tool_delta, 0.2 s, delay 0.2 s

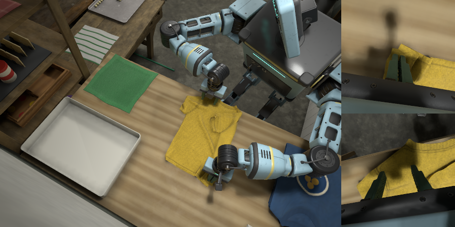R 236 957 581, 1 100 0, 89 -1 -46, 55. L 216 973 193, -10 98 -18, -88 0 47, 4. Base. Camera 991, 4 89 46, 100 -4 0

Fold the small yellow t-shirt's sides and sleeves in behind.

R500500500 L505496480500500500508 B500500500
